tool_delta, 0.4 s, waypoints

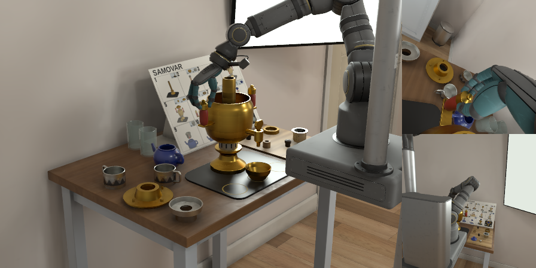R 5 495 1579, 1 100 0, -96 1 -29, 17, tips 12 24 104, 20 53 105, 5 54 105. Base. Camera 730, 0 35 94, 100 1 0

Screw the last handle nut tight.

R501499499499500558485t502515495i499493498m500493497 B500500500
